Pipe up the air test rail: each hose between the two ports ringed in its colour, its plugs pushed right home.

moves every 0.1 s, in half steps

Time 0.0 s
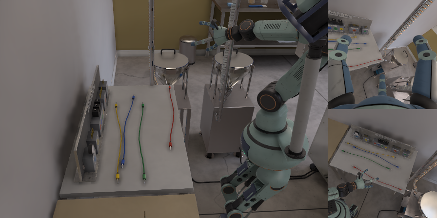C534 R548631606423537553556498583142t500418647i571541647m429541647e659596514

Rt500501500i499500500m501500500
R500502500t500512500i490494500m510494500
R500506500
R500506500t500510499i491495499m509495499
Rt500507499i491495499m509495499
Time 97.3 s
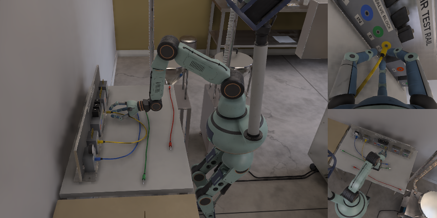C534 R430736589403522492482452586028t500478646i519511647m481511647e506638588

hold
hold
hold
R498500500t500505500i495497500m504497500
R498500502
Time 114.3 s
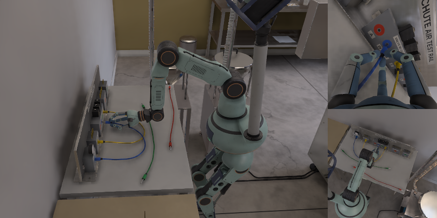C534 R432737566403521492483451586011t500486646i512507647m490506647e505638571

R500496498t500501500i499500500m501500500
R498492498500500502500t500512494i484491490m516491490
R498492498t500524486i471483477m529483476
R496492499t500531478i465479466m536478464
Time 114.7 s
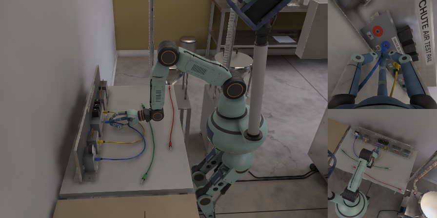C534 R432736566402520492483451585004t500488646i508505645m492505647e506637571

R491496498t500528481i468481471m534480468
R483500498i468482470m534479467
R479504498t500529479i467481468m535478465
R477504499
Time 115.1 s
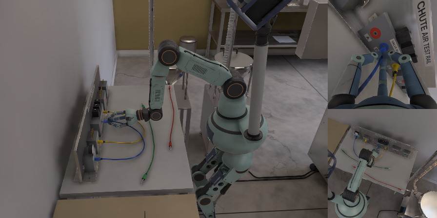C534 R430735566402520493483451585003t500489646i508504645m493506646e506637571

R477502497
R472502496
R471504496
R473504498
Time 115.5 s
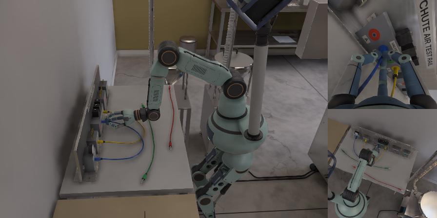C534 R427735566402520493483451586003t500489646i508504645m493506646e506638571

R473502498
hold
hold
R481502498t500526482i470484473m531480470
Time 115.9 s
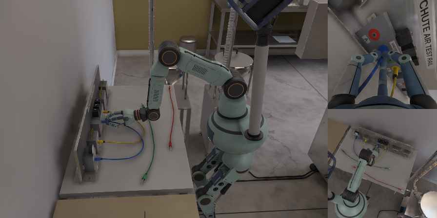C534 R427735566402520493483451586003t500489646i507503645m493506646e506638571

R489502498t500512492i485492488m516489486
R494502499t500494499i505504500m495501498
R498502500t500488501i513508502m487505500
R500502500t500487502i514509503m485506501
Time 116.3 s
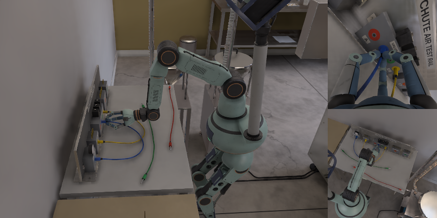C534 R426735566402520493483451585011t500484645i511506644m489507645e505637571

Ri512508503
Rt500497500i504503501m496502501
Rt500501500
Ri499499500
Rt500501500m501500500
R502498500
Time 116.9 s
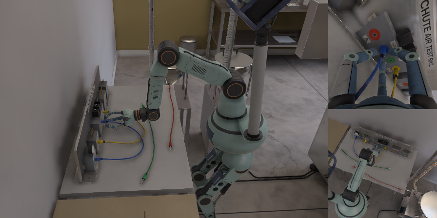C534 R427735566402521492483451585031t500477647i520512647m479512646e506637571

R508482500500504498500
R516464500497510497500
R528448504497520495500
R539444510496530493500
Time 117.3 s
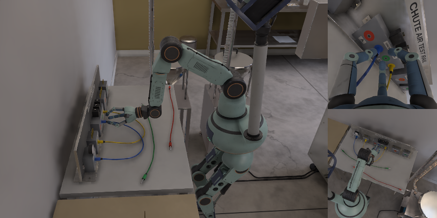C534 R430729566403523500489453587030t500477647i520512647m480512646e510630568

R547458520494536493500
R550478534494538491500
R552492542494538491500
R553498546494538491500
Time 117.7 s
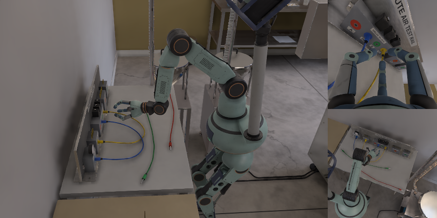C534 R441723574407529524509457590030t500477647i520511647m480512646e518620563

R553500548494538491500
R554500550494540491500
R553502548496540491500
R553502548495538489500
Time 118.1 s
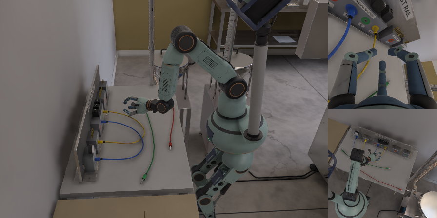C534 R453723585420537547532460586030t500477647i520511647m480512646e522615561

R553500548494538491500
R552500550494540491500
R550504549494540491500
R549508547494538489500
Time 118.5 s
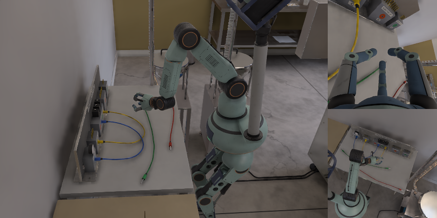C534 R465724596438544565552461576030t500477647i520511647m480512646e526612562

R540514544494538489500
R529526541494538491500
R518540535496538491500
R508548527496536491500
